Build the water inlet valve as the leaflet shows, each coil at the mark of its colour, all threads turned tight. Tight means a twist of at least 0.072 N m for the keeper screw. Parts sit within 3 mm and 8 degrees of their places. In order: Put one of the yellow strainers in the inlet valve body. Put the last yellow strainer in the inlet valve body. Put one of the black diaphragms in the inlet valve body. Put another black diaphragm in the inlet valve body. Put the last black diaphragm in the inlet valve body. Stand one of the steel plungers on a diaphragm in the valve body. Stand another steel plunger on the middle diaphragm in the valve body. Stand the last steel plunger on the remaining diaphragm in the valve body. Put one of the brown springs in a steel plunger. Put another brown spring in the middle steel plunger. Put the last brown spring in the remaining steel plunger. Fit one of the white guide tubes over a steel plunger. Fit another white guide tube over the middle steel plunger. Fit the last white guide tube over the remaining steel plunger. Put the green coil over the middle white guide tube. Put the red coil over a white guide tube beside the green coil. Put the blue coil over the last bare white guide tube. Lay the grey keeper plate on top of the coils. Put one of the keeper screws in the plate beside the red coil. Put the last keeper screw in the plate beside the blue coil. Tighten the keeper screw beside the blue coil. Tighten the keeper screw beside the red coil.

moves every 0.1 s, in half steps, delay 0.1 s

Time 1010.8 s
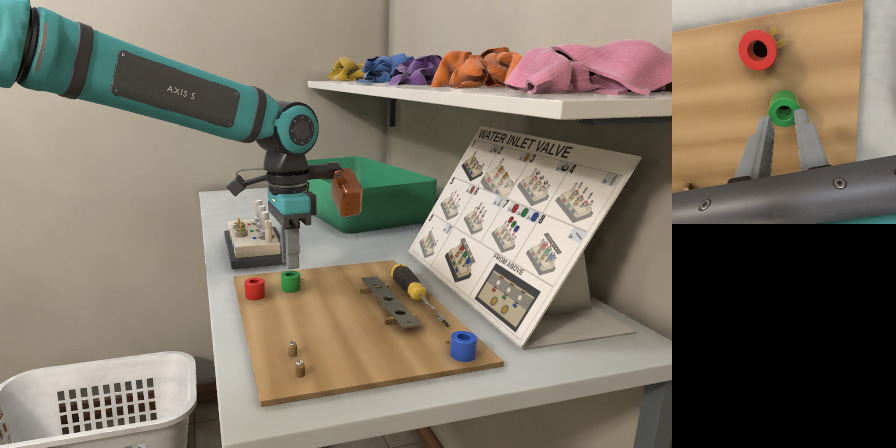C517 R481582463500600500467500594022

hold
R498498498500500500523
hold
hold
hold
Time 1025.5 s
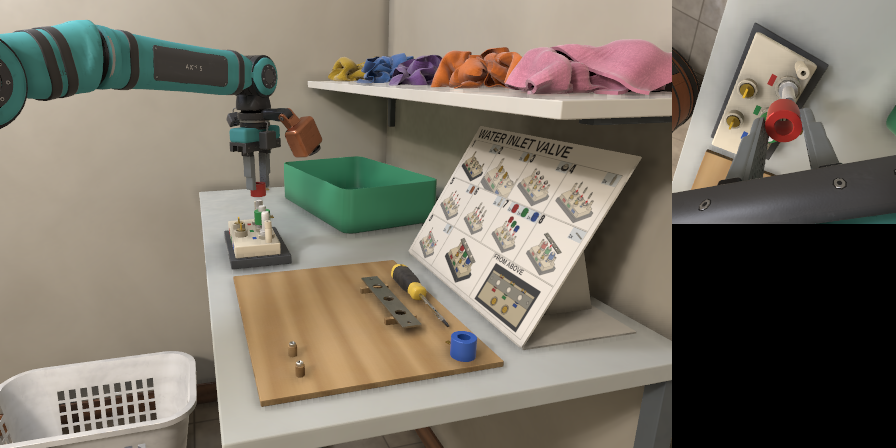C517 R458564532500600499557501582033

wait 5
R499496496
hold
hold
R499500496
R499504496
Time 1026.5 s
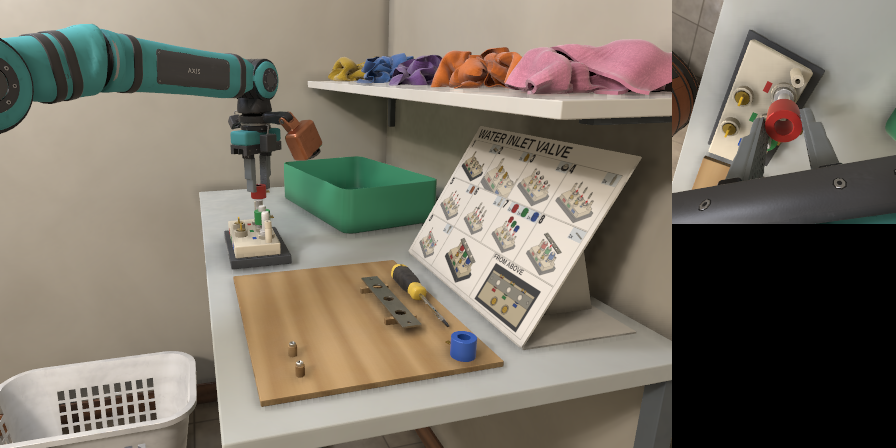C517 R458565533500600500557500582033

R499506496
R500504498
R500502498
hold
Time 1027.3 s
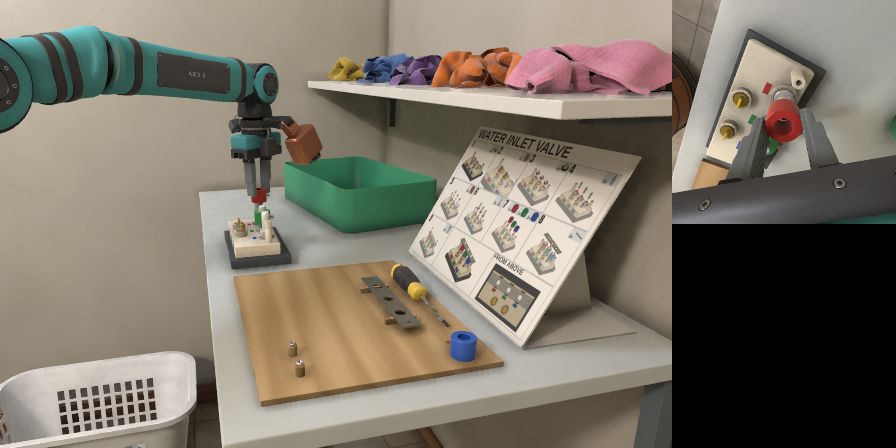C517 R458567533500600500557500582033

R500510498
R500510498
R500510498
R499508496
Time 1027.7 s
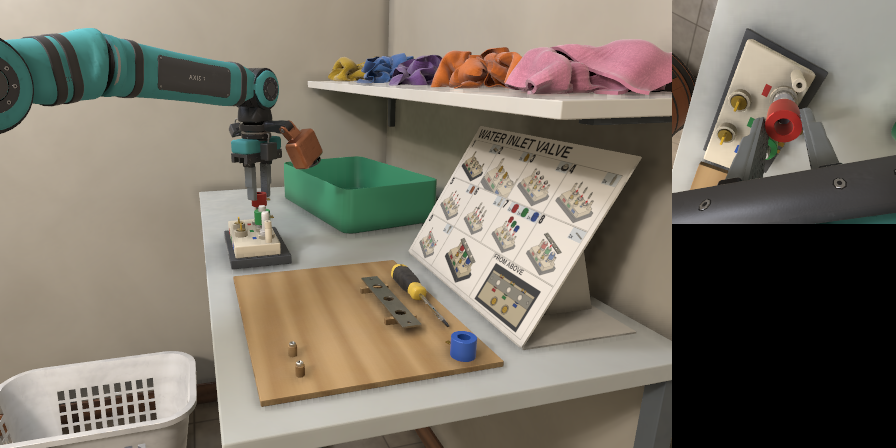C517 R458570533500600500557500582033

R497508496
R497508496
R500510498
R500510498
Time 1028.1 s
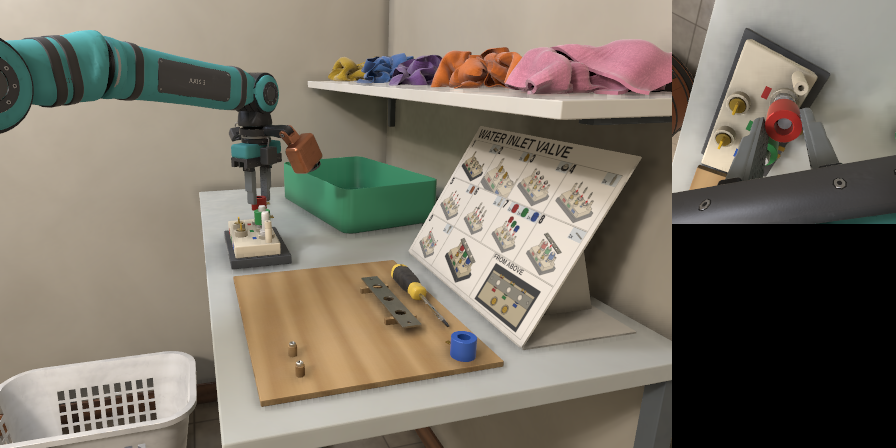C517 R458572533500600500557500582033

R500510498
R499508496
R499508496
R499508496
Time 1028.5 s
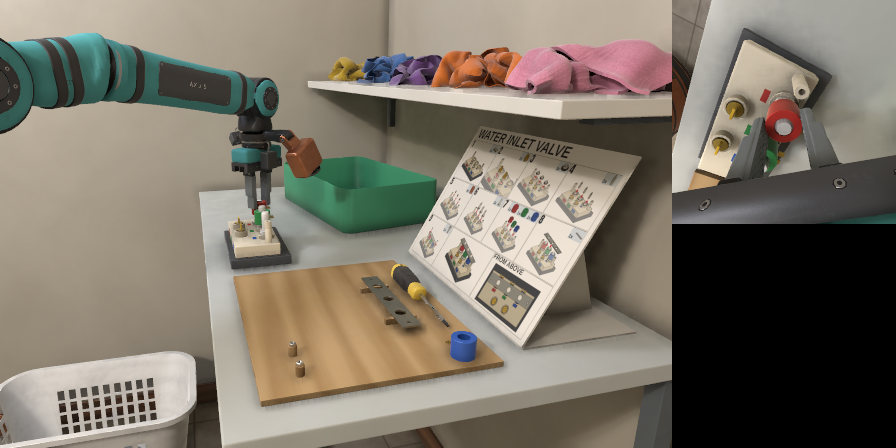C517 R458574533500600500557500582033

R500508498
hold
hold
R500496498
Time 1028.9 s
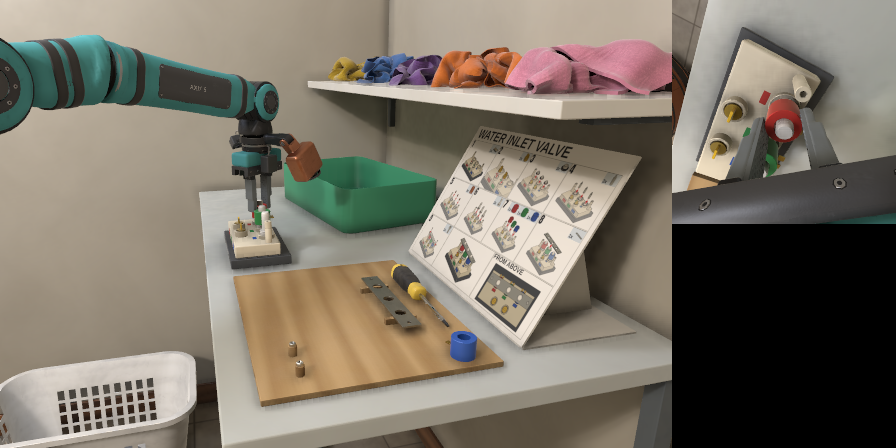C517 R458576533500600500557500582033

hold
hold
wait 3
R500496498500500500512
hold
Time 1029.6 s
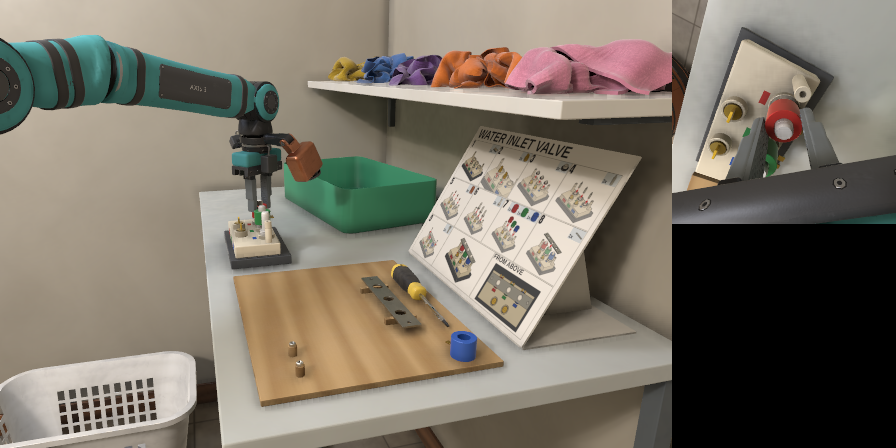C517 R458576533500600500557500582036

hold
hold
R499492496
R499480496
R502462491502498500500
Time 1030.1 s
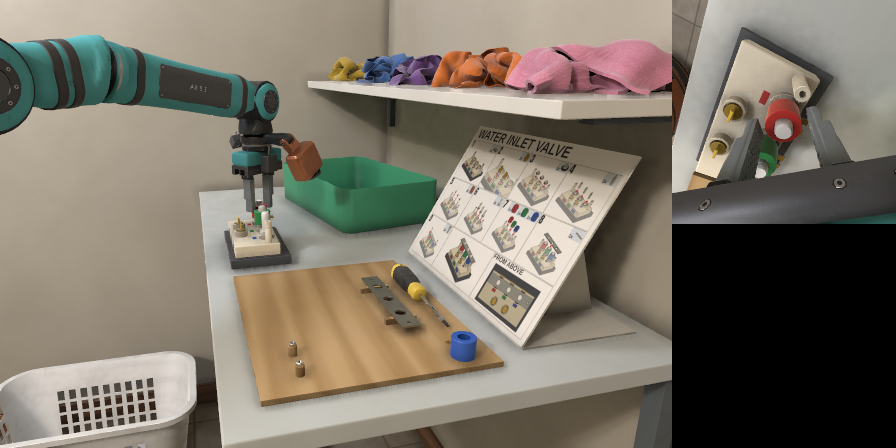C517 R458575533500600500557501582045

R514444475502492500500
R529436450502484500500
R553444415500476500500
R569462388500468500500
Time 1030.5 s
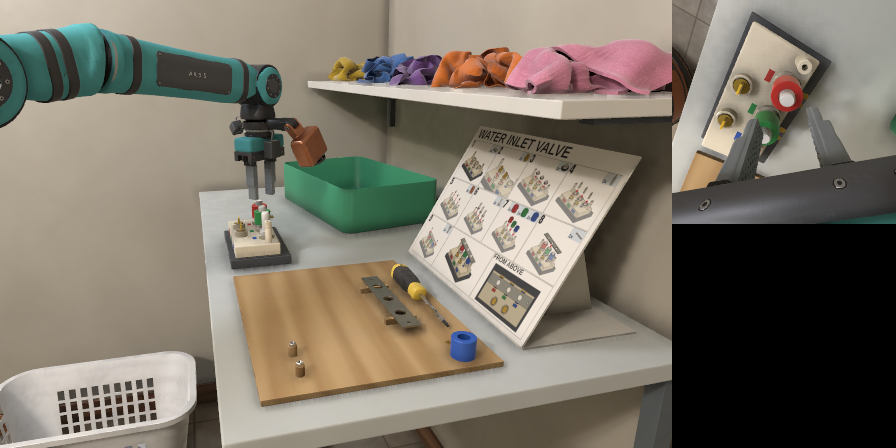C517 R461566528500600500552500585045

R580480373500462500500
R582492369500458498500
R582504371500454498500
R580510371500452498500
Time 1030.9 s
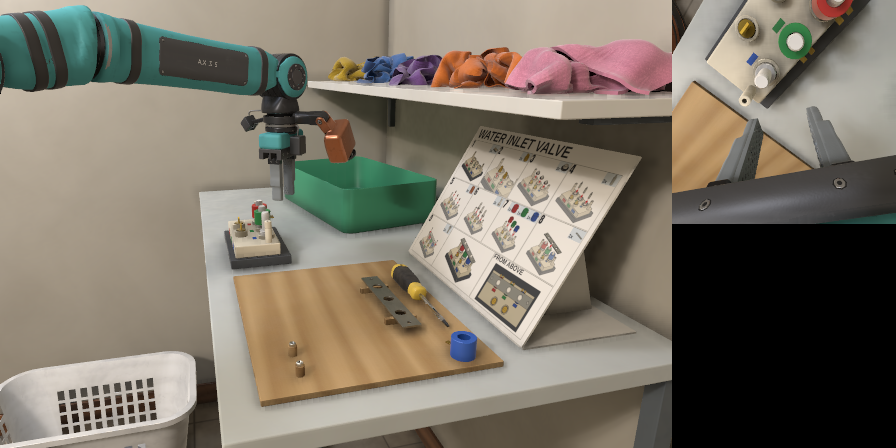C517 R476563506500600500530500595045

R580512369500450500500
R582514369500448500500
R582516369498446498500
R582514371500444498500
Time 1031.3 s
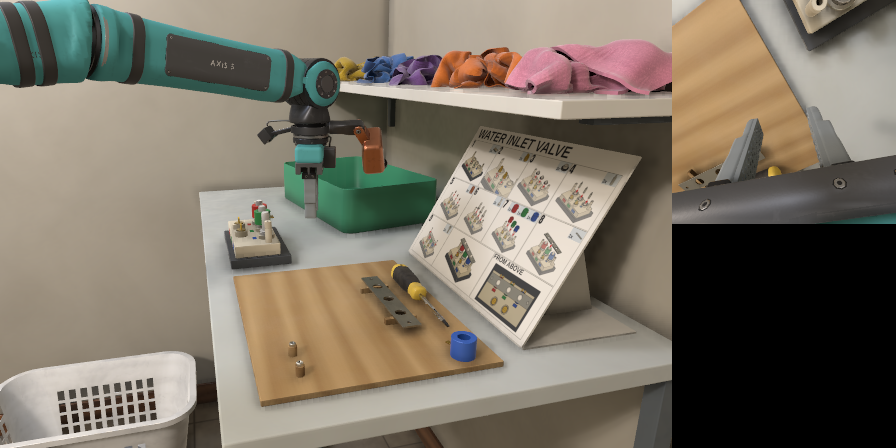C517 R491566483499600501499499600045

R580514371500444498500
R582516371500444500500
R580518371498446498500
R580518371498446498500
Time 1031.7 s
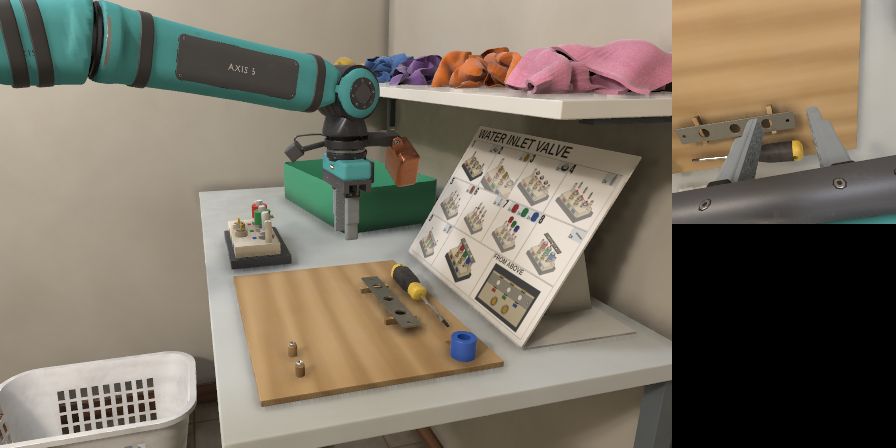C517 R506569460500600501464499593045

R580516371500448498500
R580516371500450500500
R580518371500454500500
R580518373500456498500
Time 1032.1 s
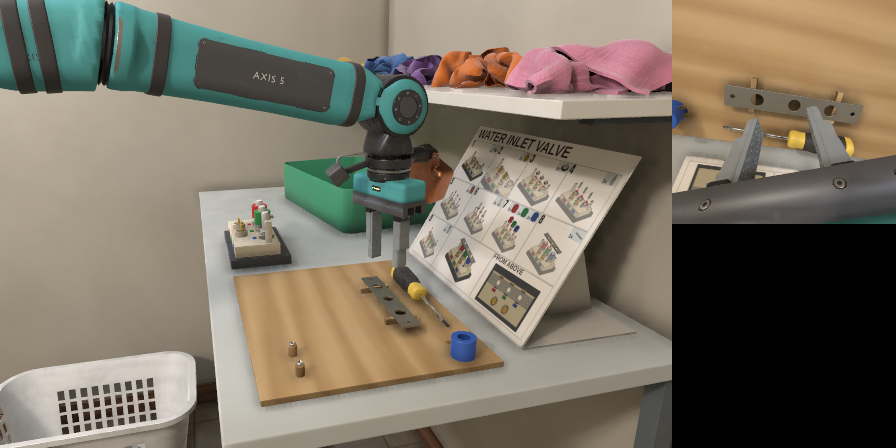C517 R522573437500600501436499577045

R579520376500462498500
R574522383498466498500
R564524397498474500500
R550524418498482500500
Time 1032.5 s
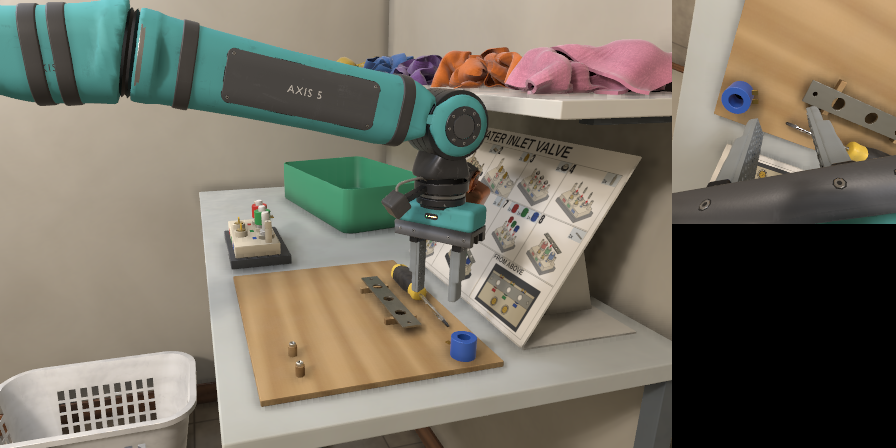C517 R536577415500600501420500560045

R531524446
R517522470
R504512489500498498500
hold
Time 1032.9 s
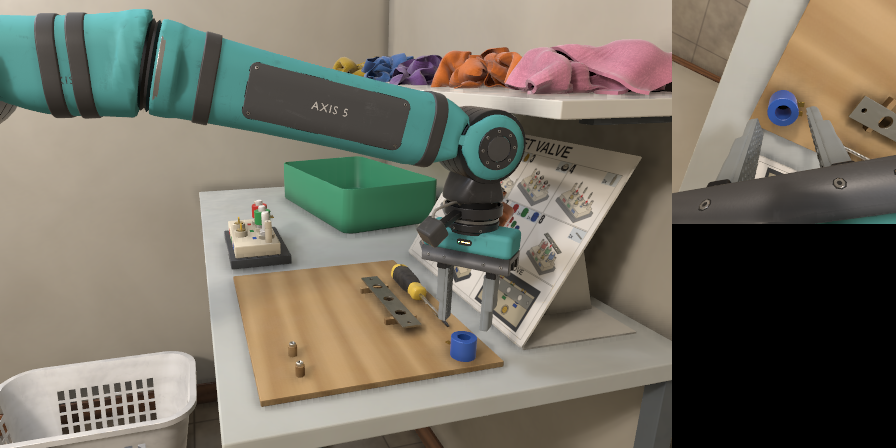C517 R543582406499600500416499555045

R498498500
hold
hold
hold
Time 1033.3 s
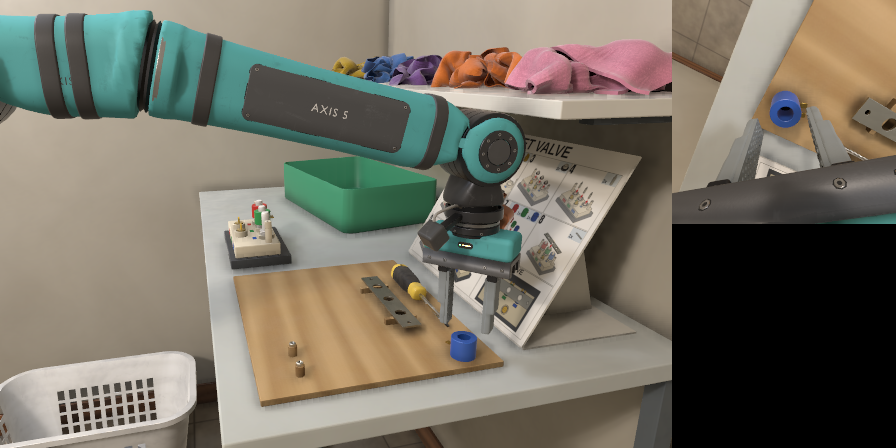C517 R543582406500600500416500554045

hold
R496496503
R495496505
hold
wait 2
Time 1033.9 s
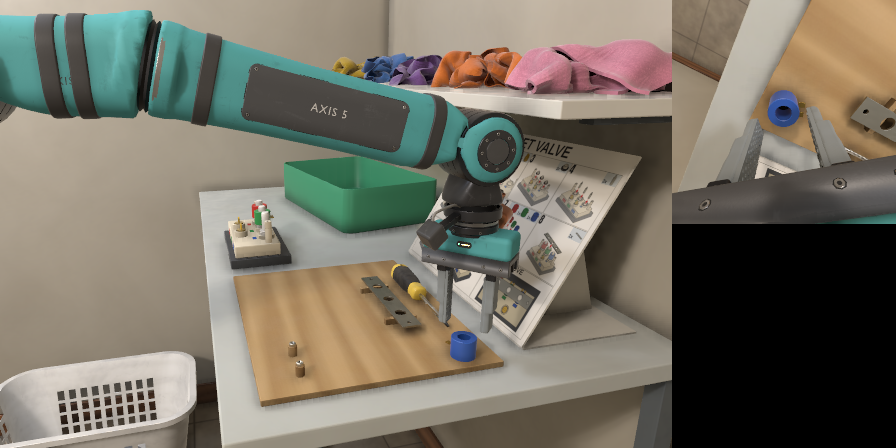C517 R542582406500600500416500554045

R498514498
R498528498
R498536500
R498530500
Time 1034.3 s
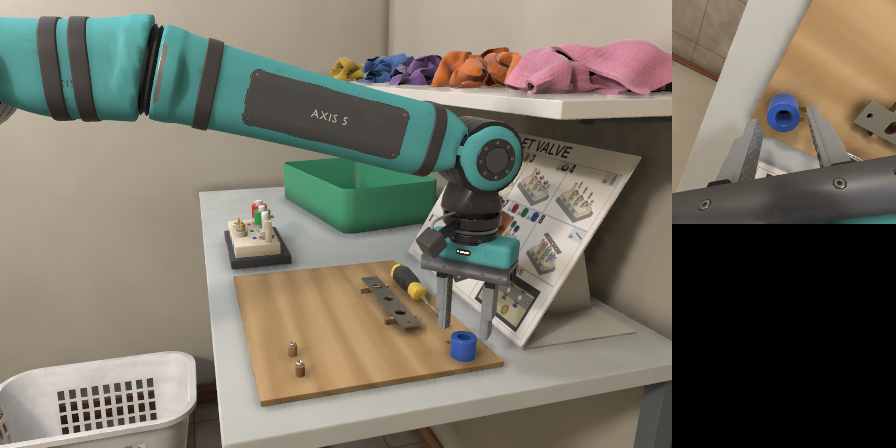C517 R542586406500600500416500554045

R498518500
hold
R498500500
hold
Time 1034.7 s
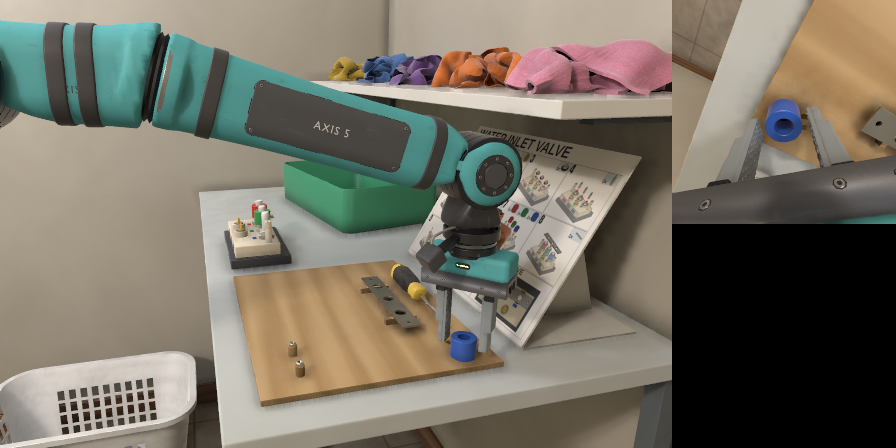C517 R542589406500600500416500554045

hold
R498496500500500500460
R498496500500500500460
R498496500500500500465
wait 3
R498492500
R495486505500502500500
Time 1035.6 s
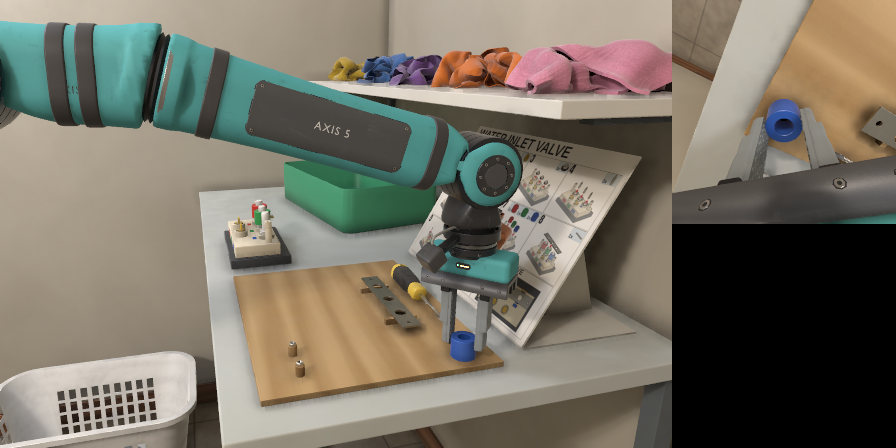C517 R543589406500600500416500554033

R480472524500510500500
R462458548500518500500
R439450578500532500500
R421452602500544498500
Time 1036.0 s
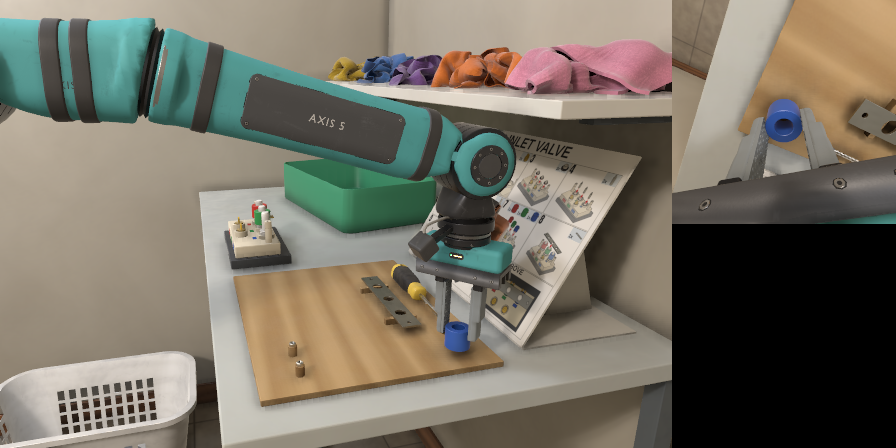C517 R540586410500600500419500559033

R412458618500558500500
R407462623500564500500
R407464623500570500500
R407466623500576500500
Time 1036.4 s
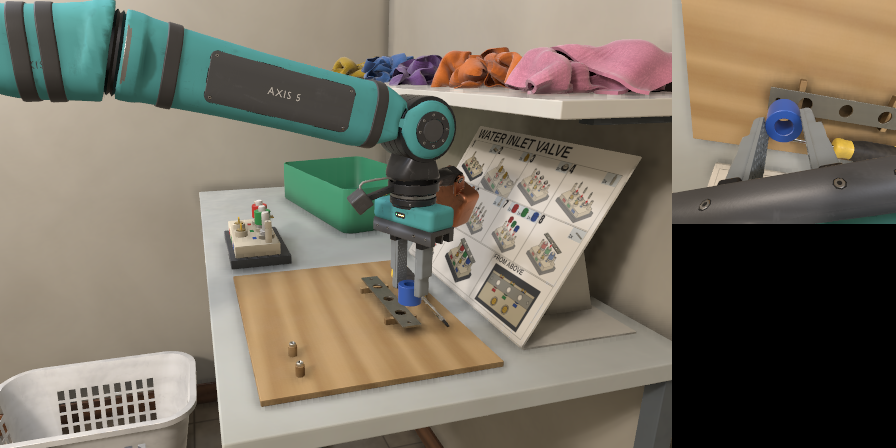C517 R525578429500600500442500582033

R408468621502580500500
R408472621502580500500
R408470619502580500500
R408470621500582502500
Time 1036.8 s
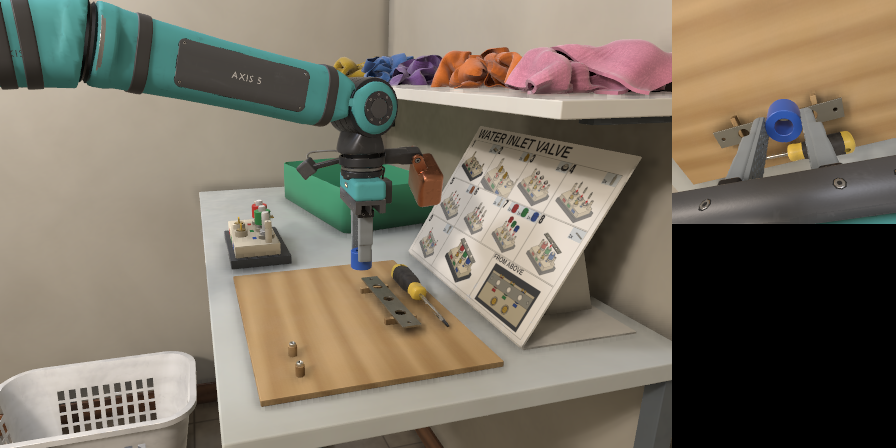C517 R508573451501600500487500599033

R410470620500582502500
R409472623500580502500
R409472623502576500500
R406472621502570500500
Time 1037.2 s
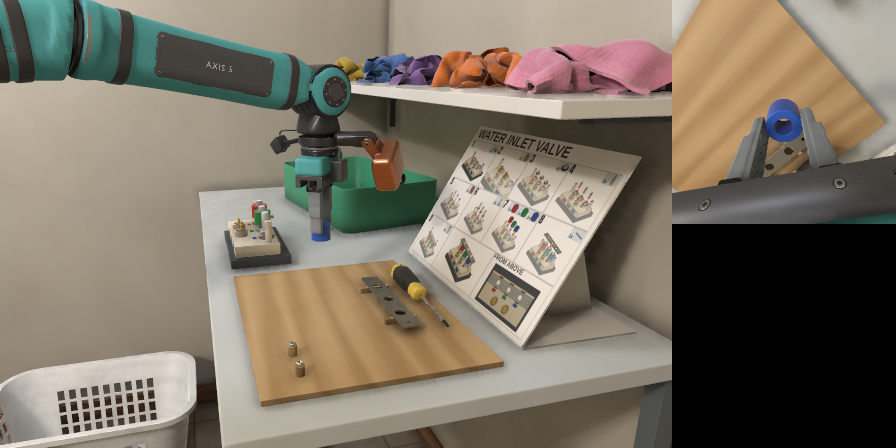C517 R492568472500600499537500593033

R408474621502564500500
R412478618500558502500
R420484606500546502500
R433490588500534502500
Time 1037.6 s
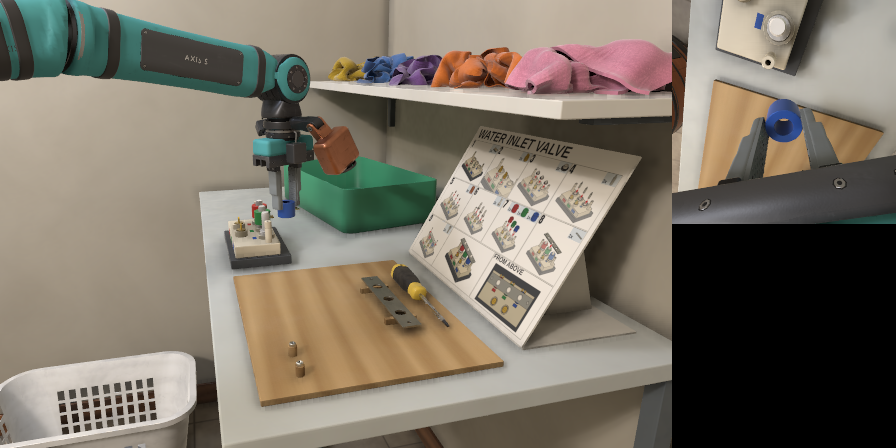C517 R475564494501600500572500570033

R452500562
R472510536502508502500
R488510514
R494504503
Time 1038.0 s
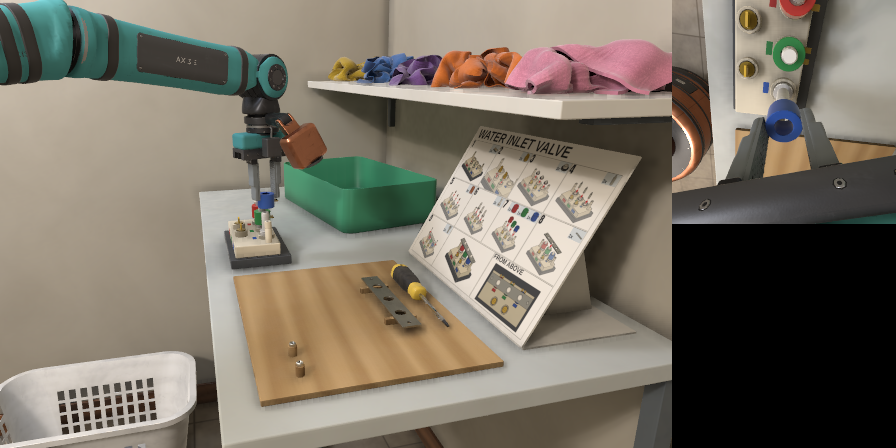C517 R465564508500600499581500558033

hold
hold
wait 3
R501496496
R503496493
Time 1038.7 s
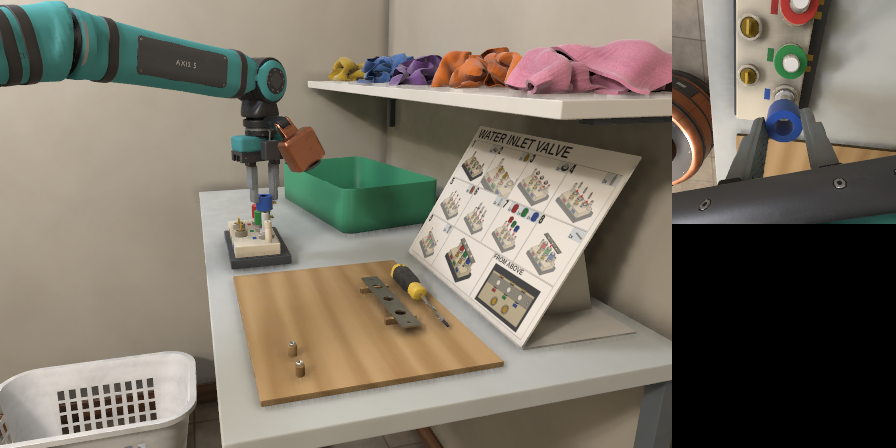C517 R464565508500600500582500558033

hold
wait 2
R500498498
R500502498
R498506498
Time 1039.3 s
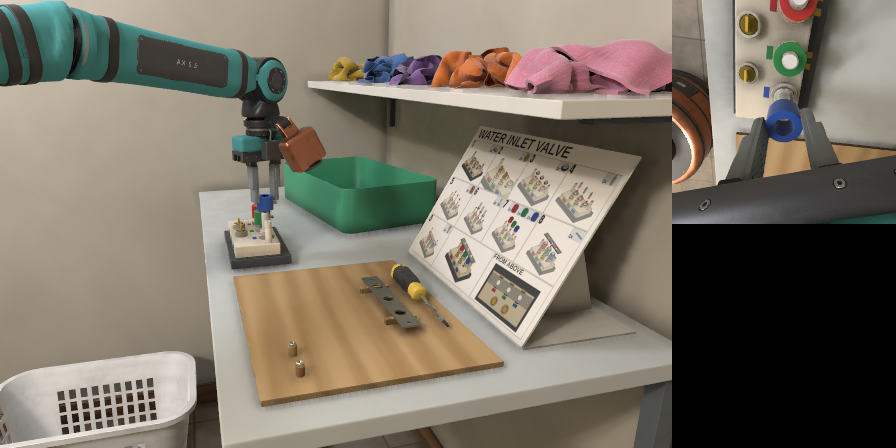C517 R465565508500600500582500558033

R497506496
hold
R499500496
R500502498
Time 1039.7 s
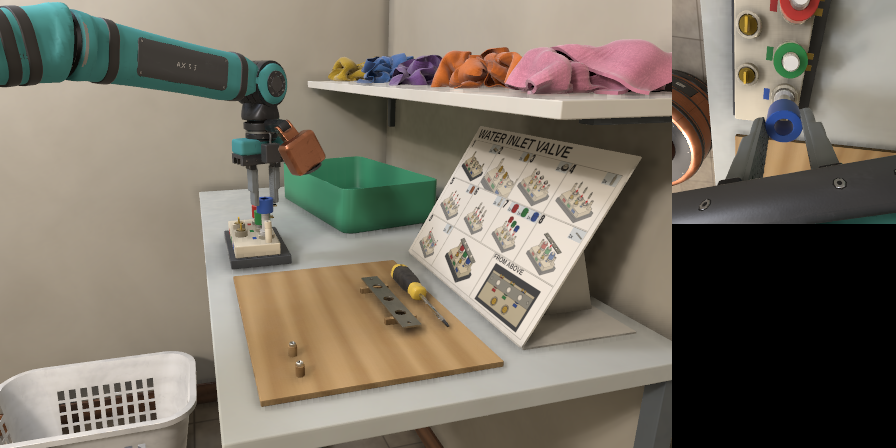C517 R464566508500600500582500558033

R500504498
R500508498
R499508496
R499510496
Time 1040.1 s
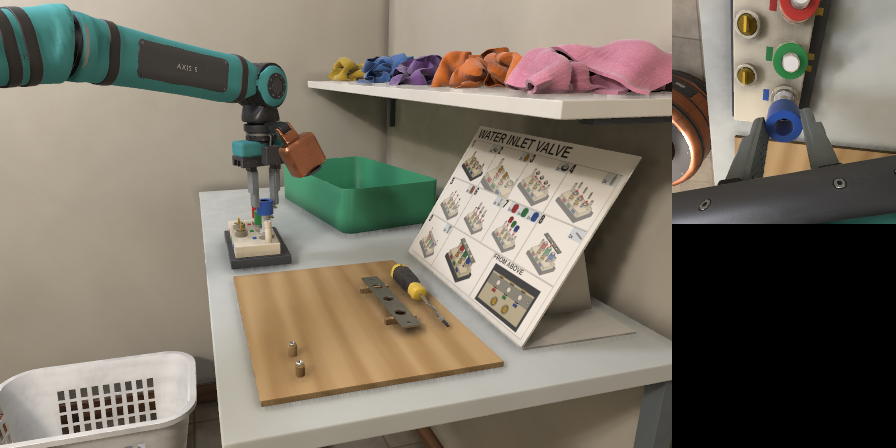C517 R464567508500600500582500558033

R500508498
R500508498
R500510498
R500510498
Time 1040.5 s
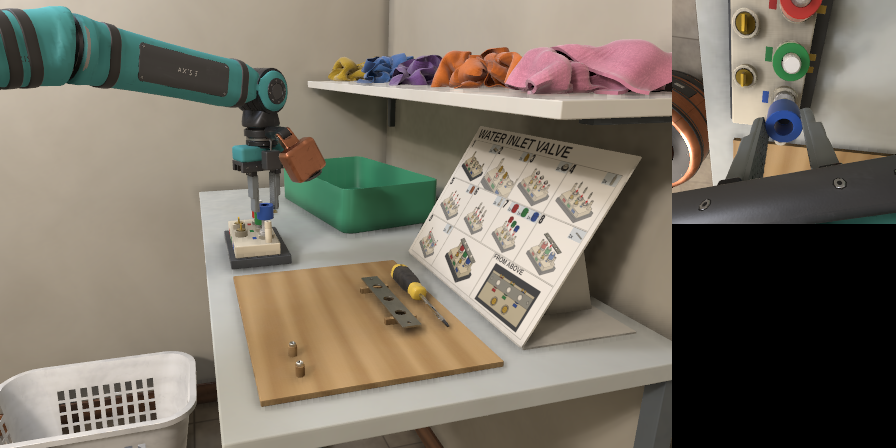C517 R464570508500600500582500558033

R500510498
R500510498
R499510496
R499508496
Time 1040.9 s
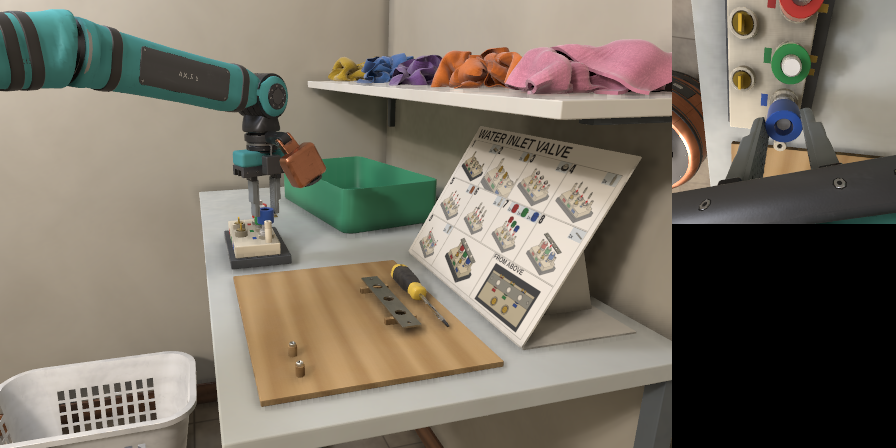C517 R464572508500600500582500558033

R500508498
R500508498
R500510498
R500510498
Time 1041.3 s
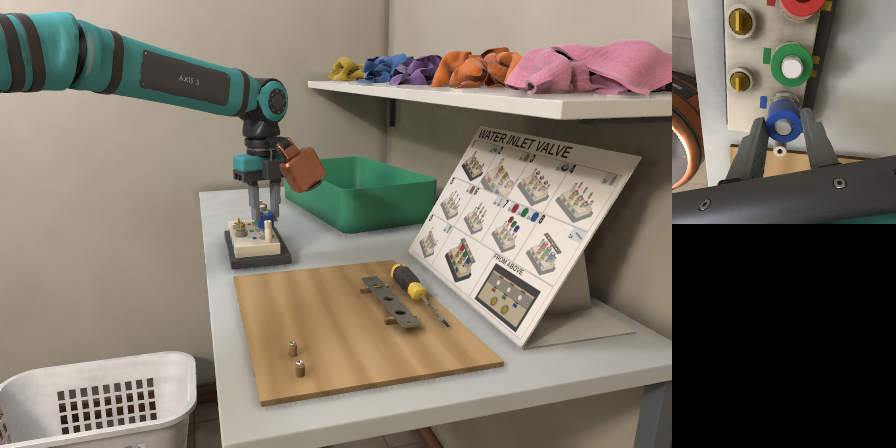C517 R464574508500600500582500558033

hold
hold
R500496498
hold
hold
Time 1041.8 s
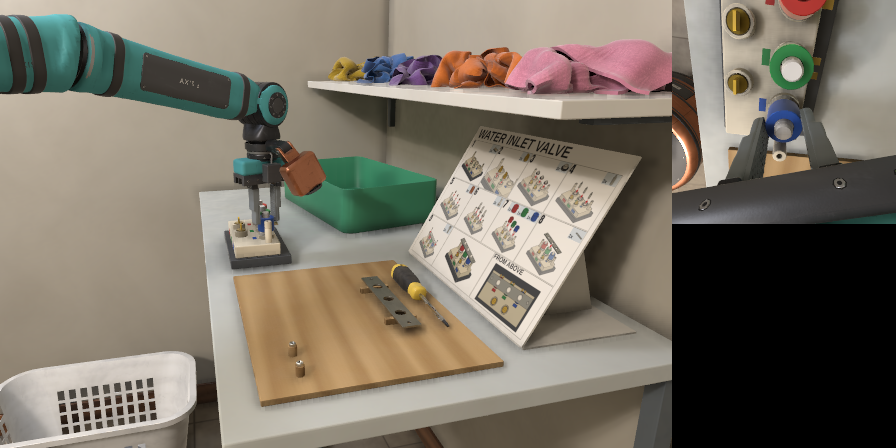C517 R465576508500600500582500558033

hold
hold
hold
R499498496500500500510
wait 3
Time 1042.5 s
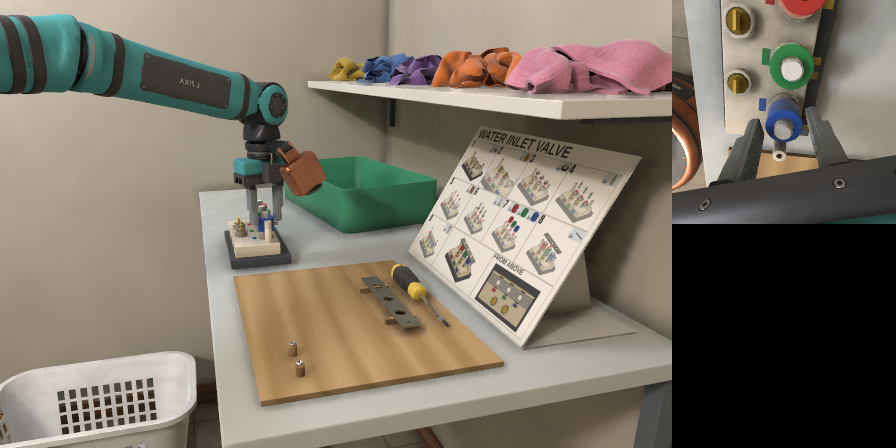C517 R465576508500600500582500558043

R498494498
R498482498
R501470494500496498500
R515458481500482498500
R530458466500464500500
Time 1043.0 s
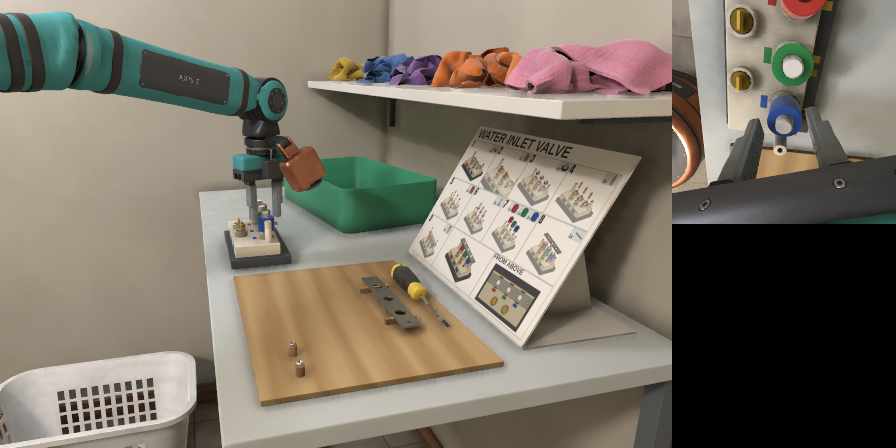C517 R465573507500600500581500559043

R547468449500444500500
R556484439500432500500
R557496437500424500500
R554502439500422500500
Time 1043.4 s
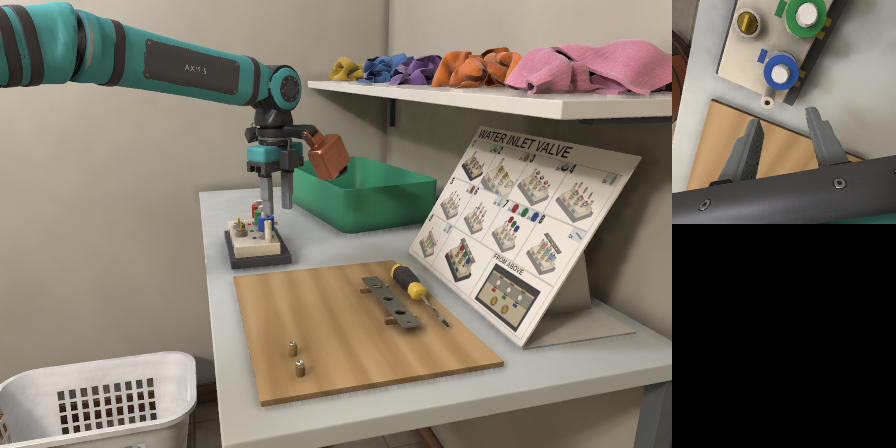C517 R473568499500600500555500583043

R551506444500422500500
R547508447500422500500
R545508449500422500500
R542510452500422500500
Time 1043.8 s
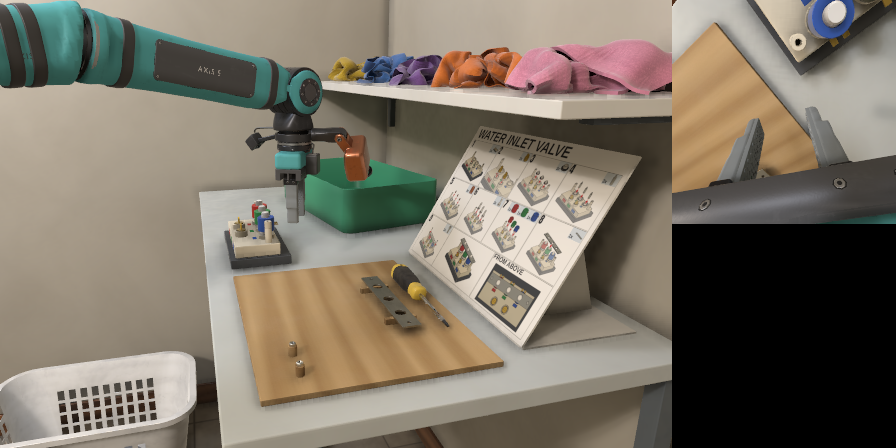C517 R483570489500600500509500600043

R542510452502422500500
R542510452502422500500
R542510452500422498500
R540510454500422498500
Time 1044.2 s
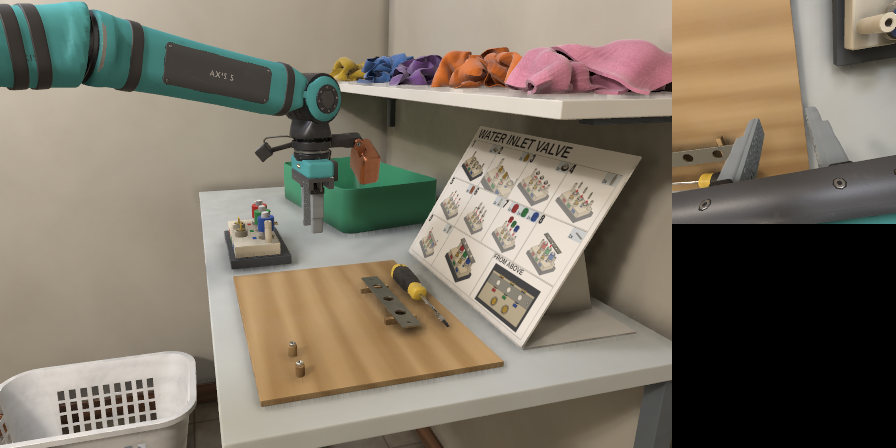C517 R491572481500600500461500592043

R542512454500422498500
R542512454500424500500
R544512451500424500500
R544512449500422500500
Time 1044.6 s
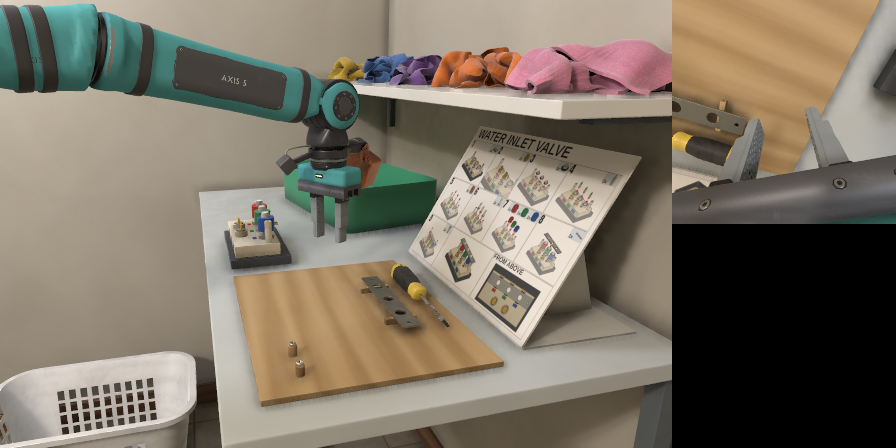C517 R498575473500600500423500563043

R545514447500422500500
R547516447500422500500
R553518444500422500500
R556522439500424500500
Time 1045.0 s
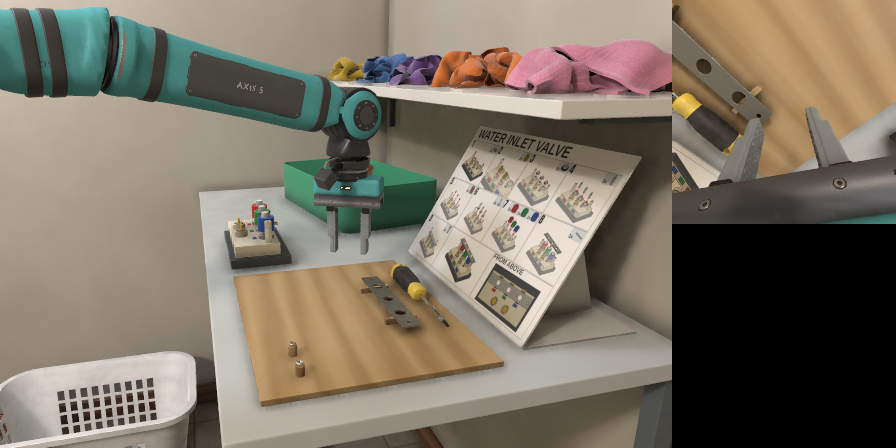C517 R507578464500600500402500519043

R557526437500430500500
R552530440500442500500
R539530456500464500500
R524526473
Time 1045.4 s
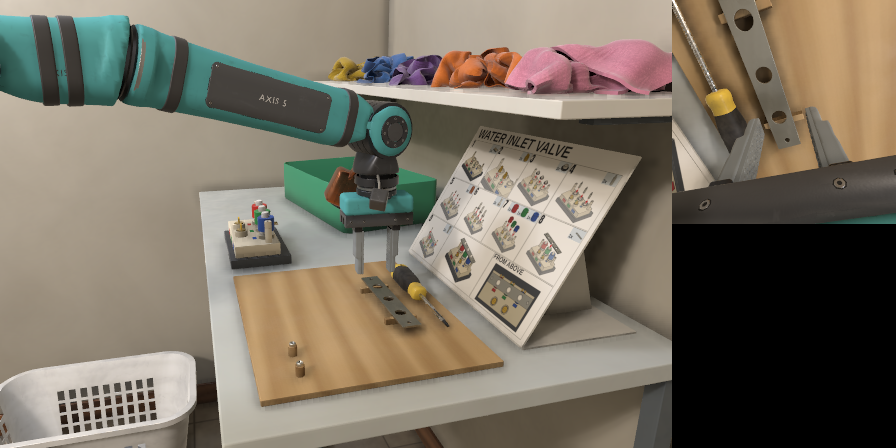C517 R517583453500600501403500478043

R508516488498496498500
R501506496
hold
hold
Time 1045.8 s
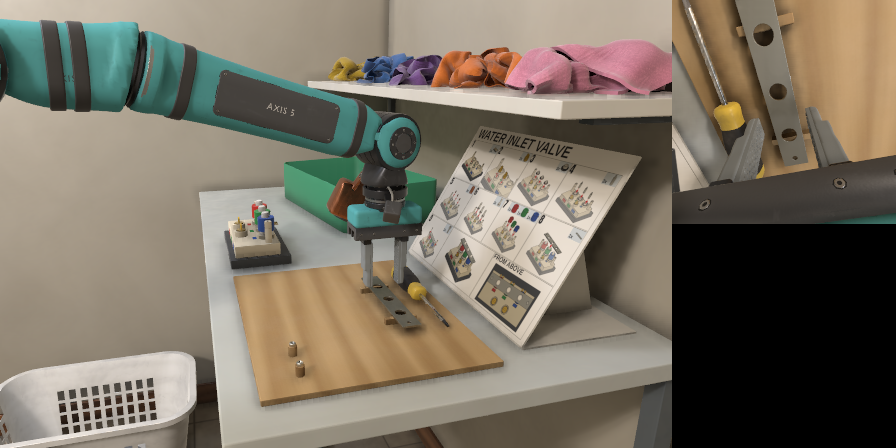C517 R520586451500600500404500474043

hold
hold
R498498500
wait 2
R498500500
R498510500
R498522500
R498528500
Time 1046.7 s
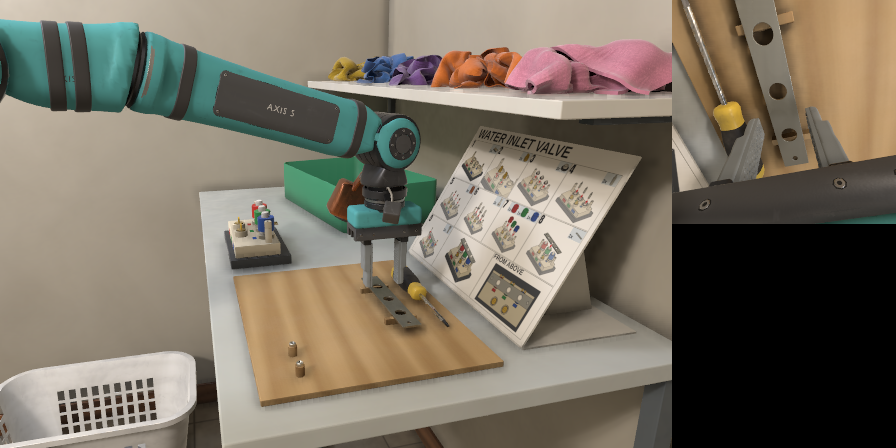C517 R520587451500600500403500474043

R498524500
R498514500
hold
hold
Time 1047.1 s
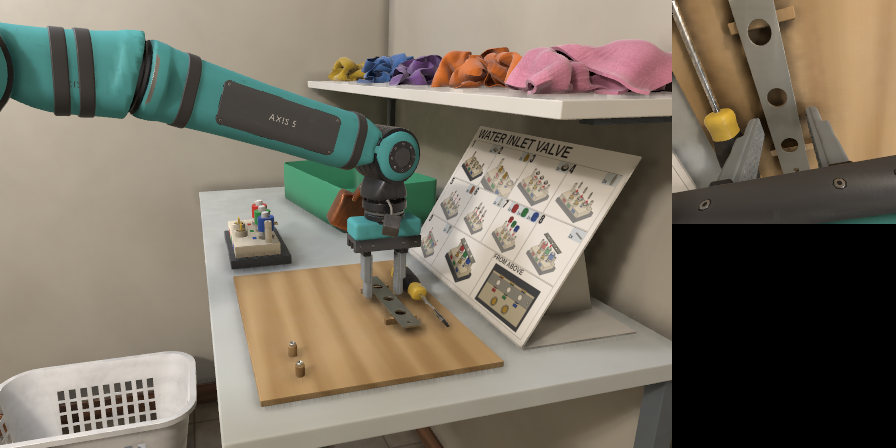C517 R520592451500600499403500474043

hold
R498496498502500500460
R498498498502500500460
R498498498500500500460
R498498500500500500490
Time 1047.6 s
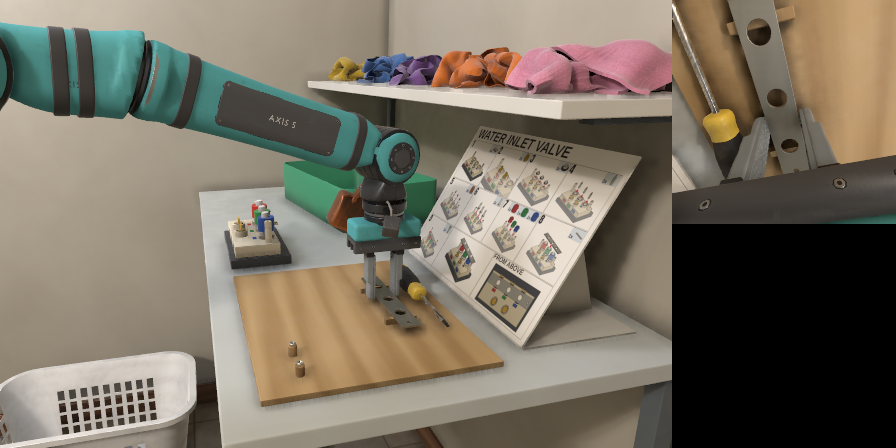C517 R519592451500600500403500474029

R498498500500500500490
R498498500500500500490
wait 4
R500492498
R496482503
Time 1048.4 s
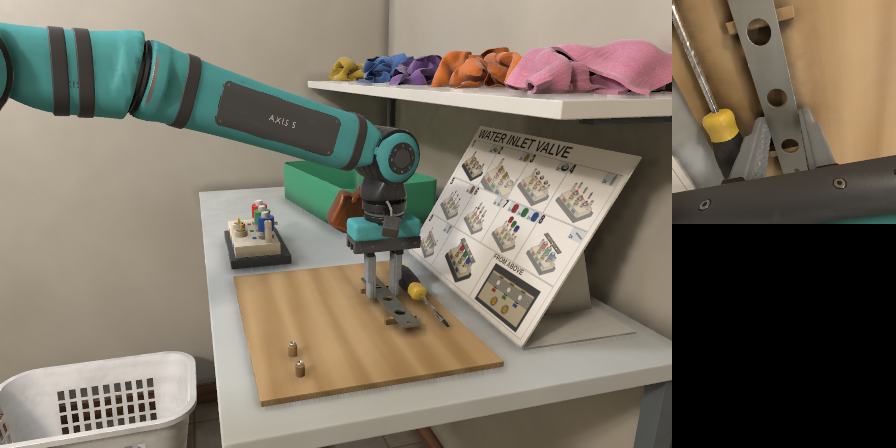C517 R519592451500600500403500474029

R485462517
R466442539
R444434569
R426436593
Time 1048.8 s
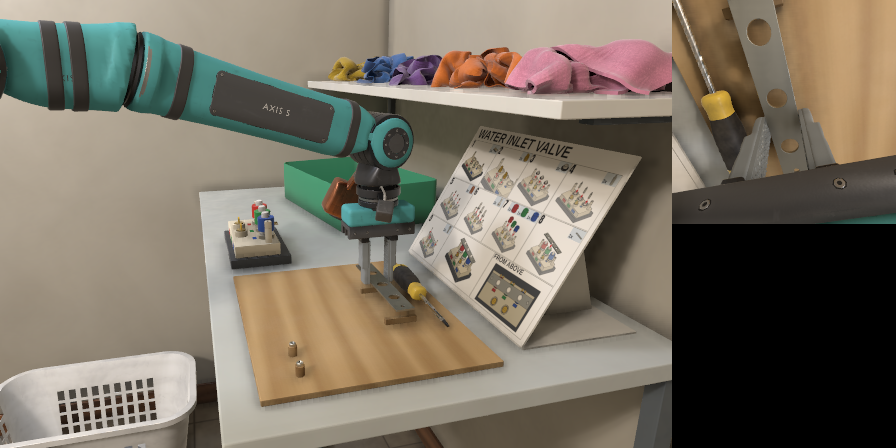C517 R516585456500600500403500474029

R414444609
R409450614
R408458617
R408460617
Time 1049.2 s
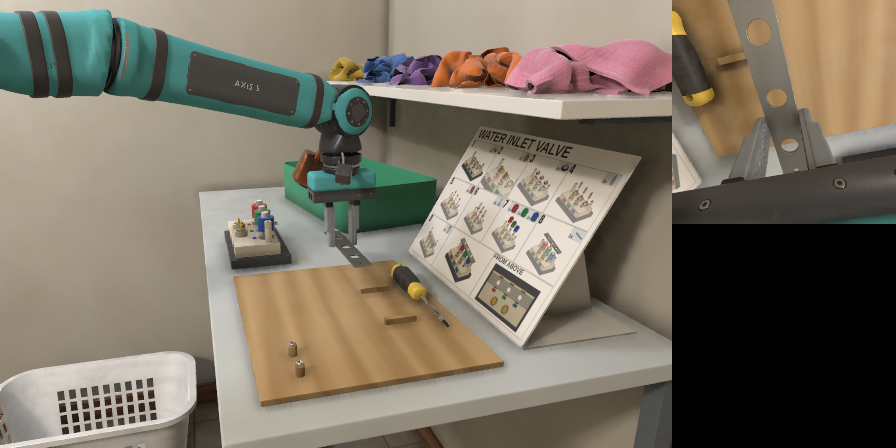C517 R501575475500600500403500474029

R408464617
R408466617
R406468617
R406472617
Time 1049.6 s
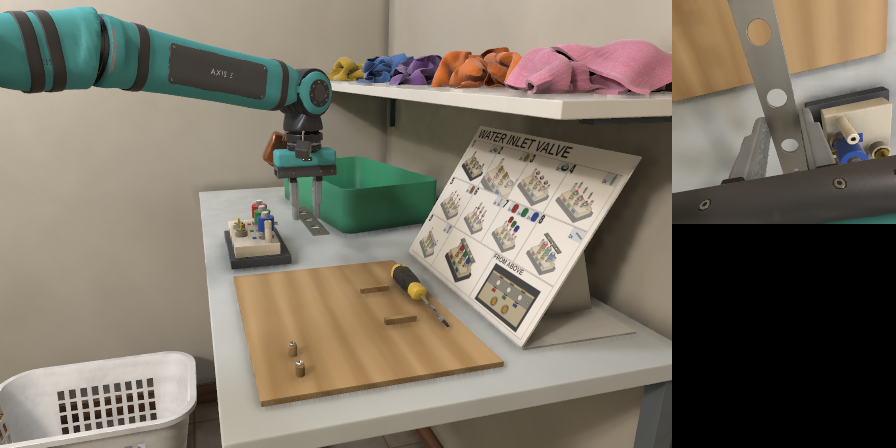C517 R484569496500600499403500474029

R408476617
R411482614
R421492602
R434502583
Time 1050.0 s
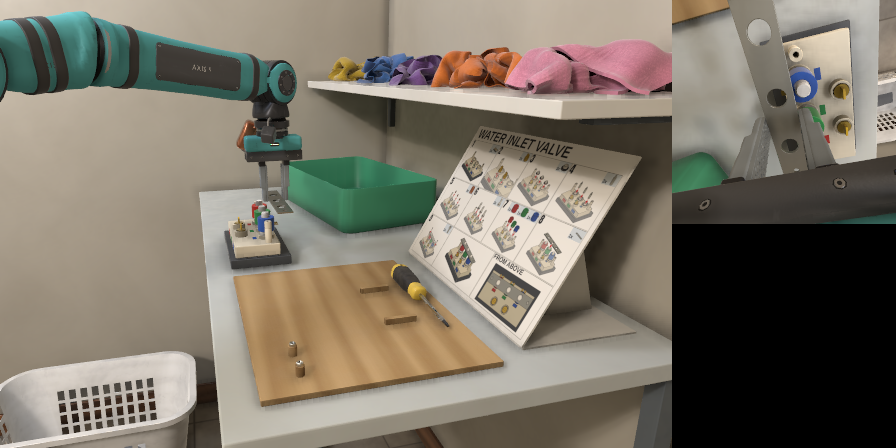C517 R467566517500600499403500474029

R455514553
R475522529
R490520510
hold
